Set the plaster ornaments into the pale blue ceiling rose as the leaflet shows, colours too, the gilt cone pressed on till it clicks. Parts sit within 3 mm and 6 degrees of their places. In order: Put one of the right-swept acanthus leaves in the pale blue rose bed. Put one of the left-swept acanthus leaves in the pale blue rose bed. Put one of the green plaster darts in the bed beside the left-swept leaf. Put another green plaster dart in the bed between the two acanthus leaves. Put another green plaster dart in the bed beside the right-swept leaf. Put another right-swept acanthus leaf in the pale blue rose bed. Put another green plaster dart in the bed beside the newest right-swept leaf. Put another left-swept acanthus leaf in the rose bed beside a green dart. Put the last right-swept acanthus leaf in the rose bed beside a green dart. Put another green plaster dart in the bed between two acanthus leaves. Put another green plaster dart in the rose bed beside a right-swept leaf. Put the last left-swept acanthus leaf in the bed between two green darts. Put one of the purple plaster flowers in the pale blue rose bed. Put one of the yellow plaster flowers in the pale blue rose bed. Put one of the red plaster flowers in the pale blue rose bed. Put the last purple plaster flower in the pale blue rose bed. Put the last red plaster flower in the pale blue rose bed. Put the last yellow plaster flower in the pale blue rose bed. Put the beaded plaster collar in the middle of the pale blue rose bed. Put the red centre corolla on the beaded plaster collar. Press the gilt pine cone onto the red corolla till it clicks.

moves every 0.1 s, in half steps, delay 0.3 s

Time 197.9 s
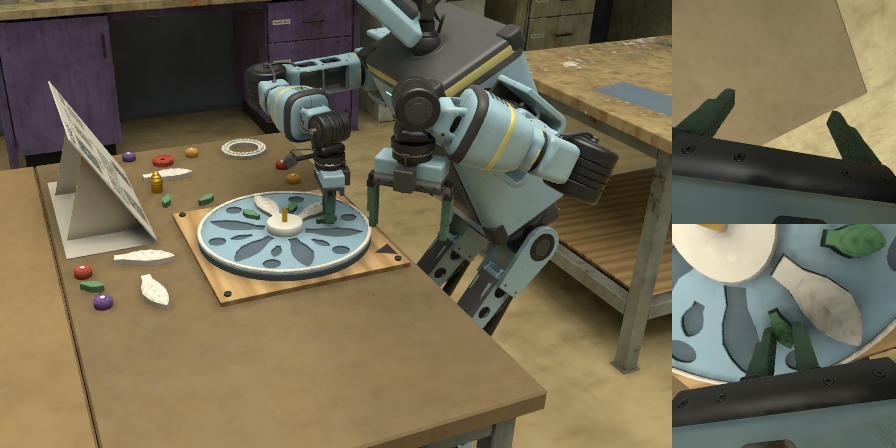C527 R496700645500600500480500598021e459643712 L531650537500600500593500462110e601625548

hold
hold
R498486501500502500500
R497464503
R491454522500510500500e490468520
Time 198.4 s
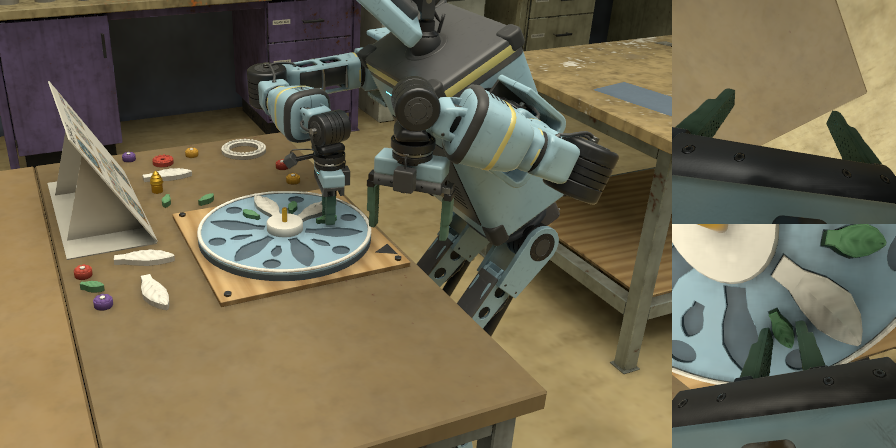C527 R496700645500600500480500598029e459643712 L531650537500600500593500462110e601625548

R480460551500522500500
R469472574500534500533
R463484589500542500500
R460492597500548500500
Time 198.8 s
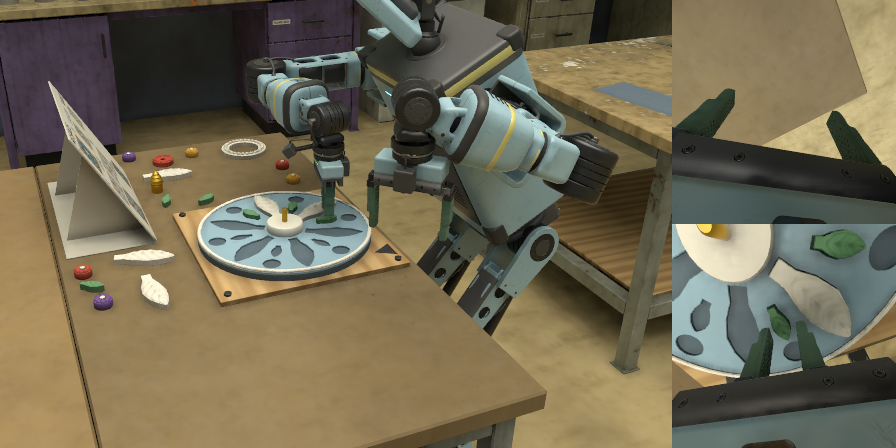C527 R495693647500600500484500599029e458639714 L531650537500600500593500462110e601625548

R458496597500552500500e486492613
R460500597502554499500
R460500597502556499500
R460500597502558499500
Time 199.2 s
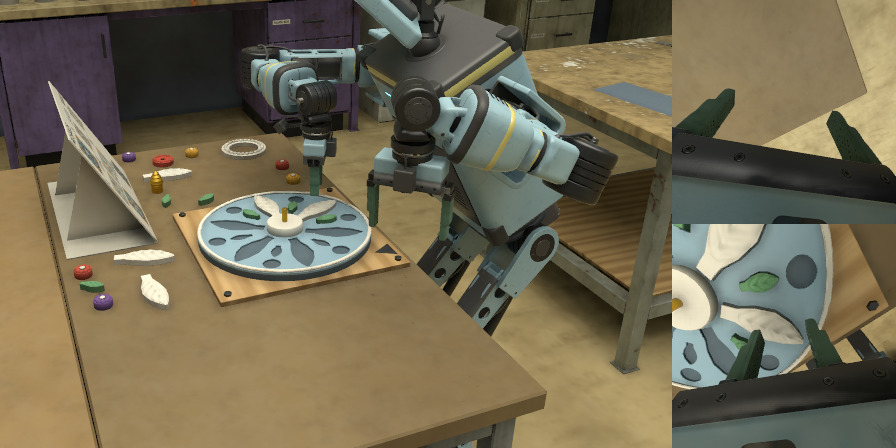C527 R488689666500600499514501599057e453637734 L531650537500600500593500462110e601625548

R460500597500562500500
R460500597500564500500
R460500597502564499500e541496613
R460500597502566499500
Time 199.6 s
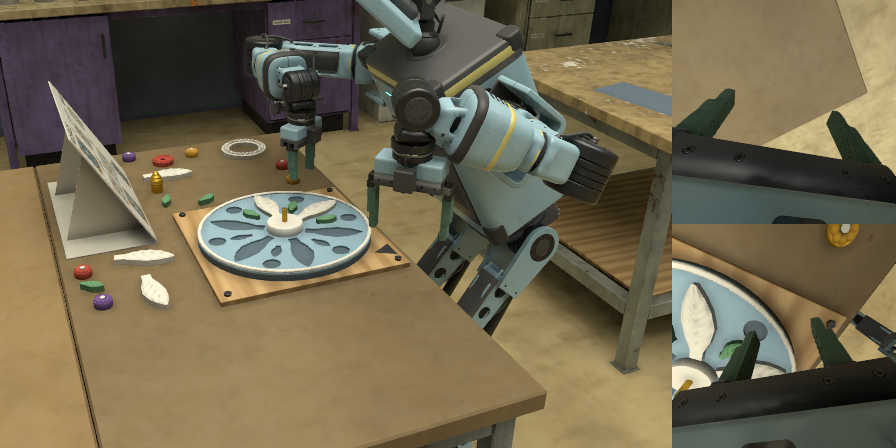C527 R479689687500600500555500584062e453637760 L531650537500600500593500462110e601625548

R460498597500566500500
R460498599501568502500
R460500597503570501500
R458500597502570499500
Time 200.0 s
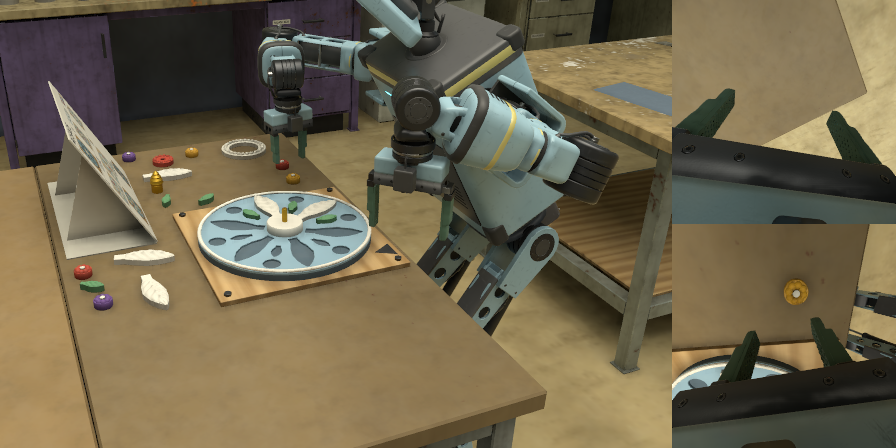C527 R470689709500600500588500547062e463637786 L531650537500600500593500462110e601625548

R458500597500568500500
R460498597500568500500
R459498595502568499500
R459500595502566499500
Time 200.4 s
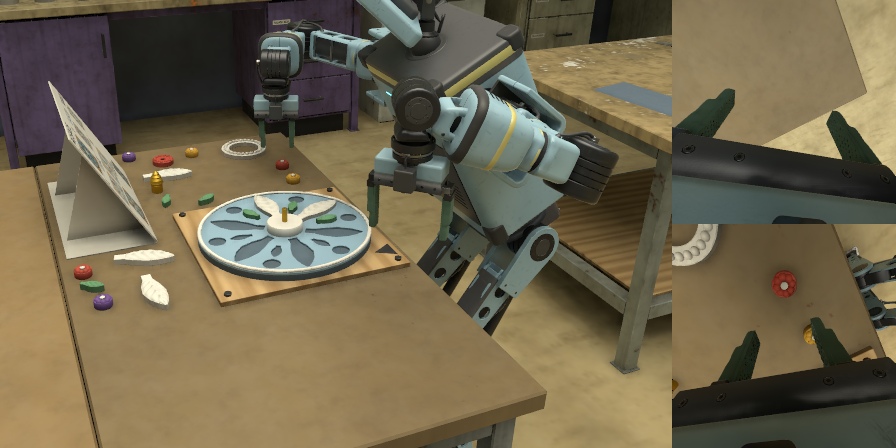C527 R461688731500600500600500495062e478638806 L531650537500600500593500462110e601625548

R460500597500564500500
R460500597501562502500
R458500597503562501500
R459498595502560499500e531506515
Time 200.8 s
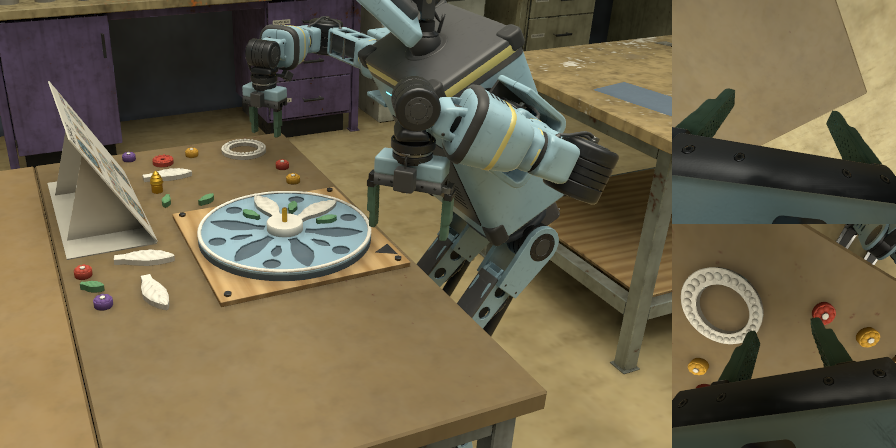C527 R452688753501600500584499446062e494638817 L531650537500600500593500462110e601625548

R459498595500556500500e525508510 Le499506498
R458498597501554502500e520504508
R459498595501550502500e510500505
R461502594502546499500
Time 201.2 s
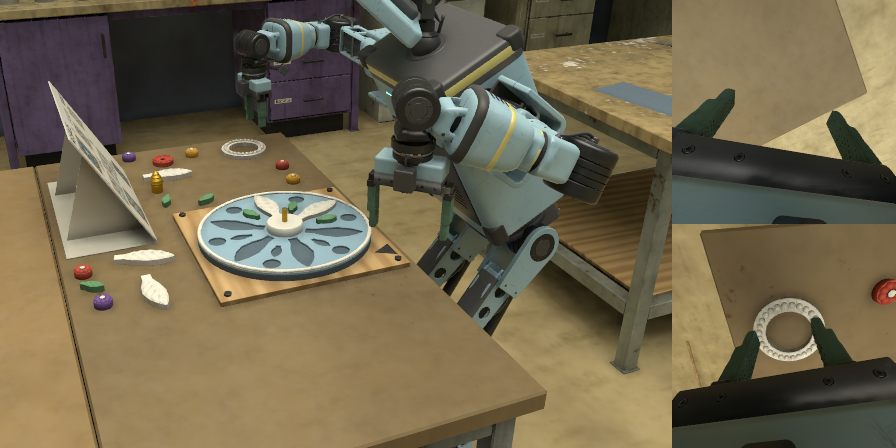C527 R443688774501600500549500413062e503638822 L531650537500600500593500462110e601626548

R459500590500542500500
R466500578500534500500
R477500555503522501500
R486500532503512501500
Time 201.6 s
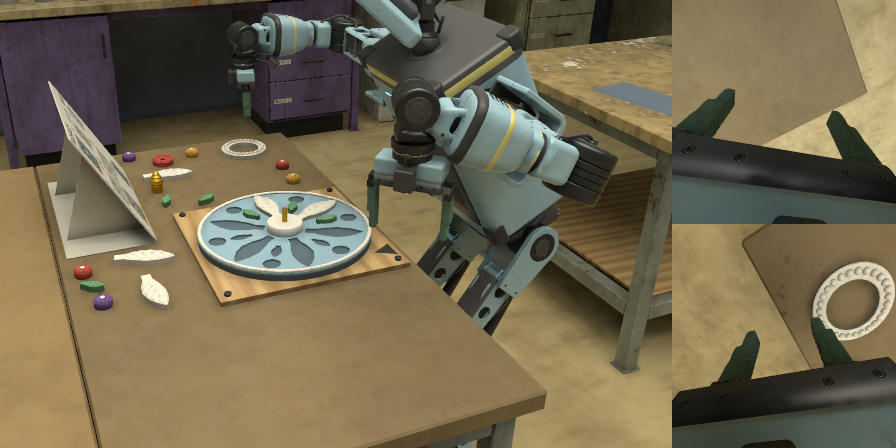C527 R434688796500600500512500401062e506639823 L531650537500600500593500462110e601626548

R494500513
hold
hold
hold
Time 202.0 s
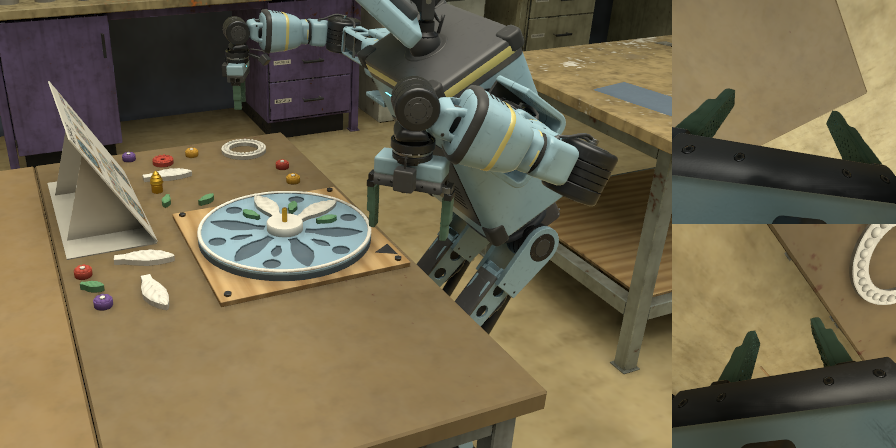C527 R429688809500600500493500400062e504638822 L531650537500600500593500462110e601626548

hold
B504504504
B510510511
B517517518
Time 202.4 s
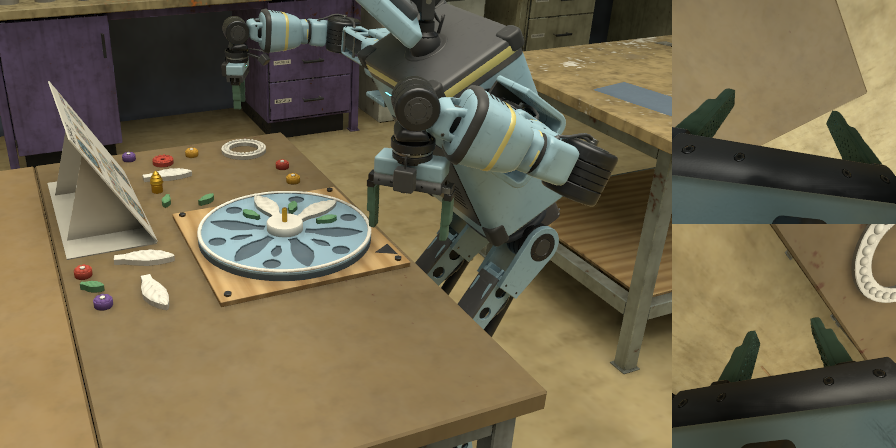C527 R429688809500600500493500400062e504638822 L531650537500600500593500462110e601626548

B524523524
B529528529
B532531533
B534534535
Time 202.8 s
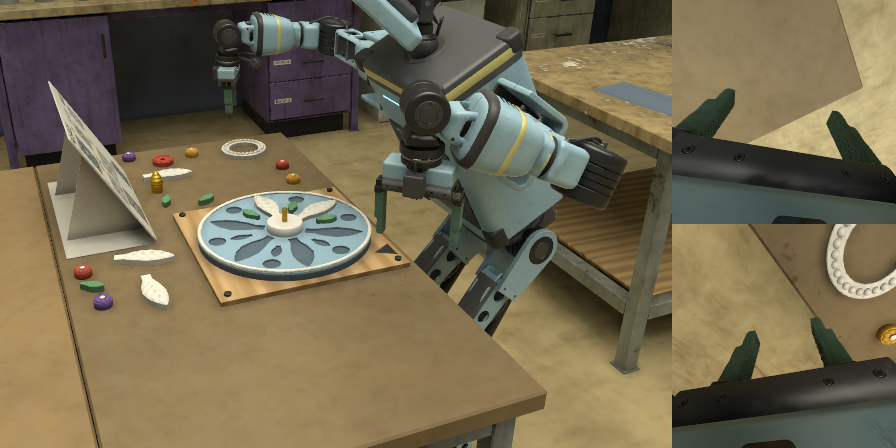C527 R422688797500600500497500400062e499638815 L535650529500600499594500466110e603626544

B534534535
B533533534
B531531532
B527527528
